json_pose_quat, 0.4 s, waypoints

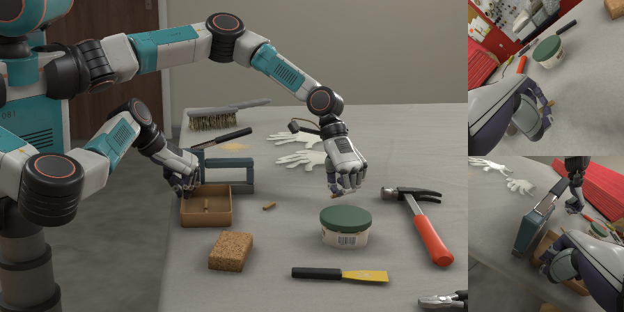R 256 267 31, -12 12 -98, 69 72 0, 0, tips 15 41 122, 24 55 121, 6 54 123, -8 28 67, -16 30 58. L 524 498 18, 0 0 -100, -91 42 0, 0, tips 18 -38 104, 20 -54 103, 7 -33 80, -8 -30 73, -17 -31 64. Camera 1265 -655 595, -64 69 -33, 74 68 -1
{"right": {"position": [0.256, 0.267, 0.031], "rotation": [0.080, -0.371, -0.925, -0.033], "gripper": 0.000, "thumb": [0.015, 0.041, 0.122], "index": [0.024, 0.055, 0.121], "middle": [0.006, 0.054, 0.123], "ring": [-0.008, 0.028, 0.067], "little": [-0.016, 0.030, 0.058]}, "left": {"position": [0.524, 0.498, 0.018], "rotation": [0.002, 0.537, -0.843, 0.001], "gripper": 0.000, "thumb": [0.018, -0.038, 0.104], "index": [0.020, -0.054, 0.103], "middle": [0.007, -0.033, 0.080], "ring": [-0.008, -0.030, 0.073], "little": [-0.017, -0.031, 0.064]}}

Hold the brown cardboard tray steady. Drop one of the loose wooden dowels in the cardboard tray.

{"right": {"position": [0.258, 0.266, 0.031], "rotation": [0.081, -0.373, -0.924, -0.033], "thumb": [0.017, 0.056, 0.116], "index": [0.022, 0.049, 0.119], "middle": [0.005, 0.047, 0.119], "ring": [-0.008, 0.028, 0.065], "little": [-0.016, 0.031, 0.058]}, "left": {"position": [0.527, 0.496, 0.036], "rotation": [0.003, 0.535, -0.845, 0.000], "thumb": [0.018, -0.046, 0.099], "index": [0.021, -0.048, 0.099], "middle": [0.007, -0.032, 0.074], "ring": [-0.008, -0.028, 0.067], "little": [-0.016, -0.031, 0.059]}}
